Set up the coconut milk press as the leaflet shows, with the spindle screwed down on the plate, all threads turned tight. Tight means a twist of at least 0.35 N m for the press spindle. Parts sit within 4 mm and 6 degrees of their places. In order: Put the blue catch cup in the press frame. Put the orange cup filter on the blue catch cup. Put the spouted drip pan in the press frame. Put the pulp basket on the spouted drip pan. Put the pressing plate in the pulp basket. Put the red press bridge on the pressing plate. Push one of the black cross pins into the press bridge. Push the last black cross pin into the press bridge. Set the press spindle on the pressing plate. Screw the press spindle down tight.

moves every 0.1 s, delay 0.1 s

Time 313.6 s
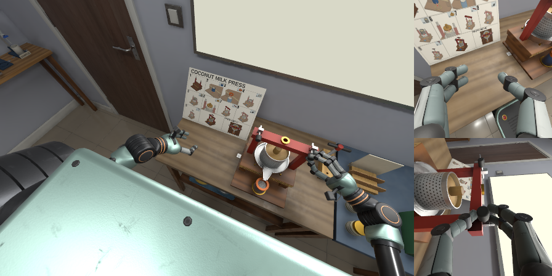C558 R598637315444500583501400501018t500482644i512516646m488518647e597620196 L483652340557566550563504423054t500536646i512465647m488465647e394609255

R499499498t500492501i500509500m500508500
R497499493t500483501i500517500m500518500
R494499487t500476501i500524501m500523500
R493499482499501501500t500473500i500527500m500526500
R495499481497502502500t500474500i500528500m500526500
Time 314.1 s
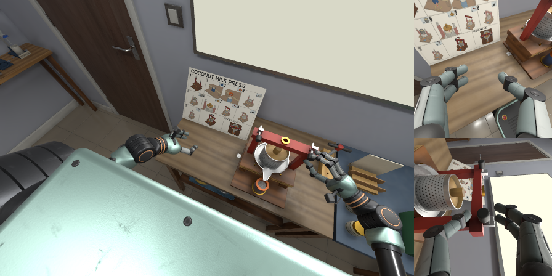C558 R597637311444501583501400501058t500462646i512536647m488537647e598618191 L483652340557566550563504423054t500536646i512465647m488465647e393609255

R504499489494504504500t500474500i500528500m500527500
R514499500492506506500t500479500i500518500m500518500
R521500509490508508500i500513499m500513499
R525501513488510509500t500494499
R526502514487511510500
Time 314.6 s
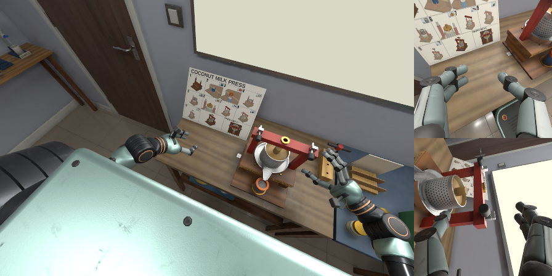C558 R603638310453507588511402514123t500429646i512568647m488569647e602614188 L483652340557566550563504423054t500536646i512465647m488465647e393609255

R525502514487511511500i500502500
R525503514488511511500
R524504514488512511500
R523506514489513512500
R523507515490513512500
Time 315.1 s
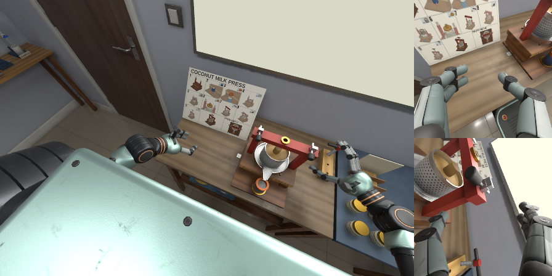C558 R615640317466518592532410530126t500428645i512571647m488571646e604614191 L483652340557566550563504423054t500536646i512465647m488465647e393609255

R521508514491513512500
R520508514491513511500
R519509514491514512500
R518509514492514512500
R518510513493515513500
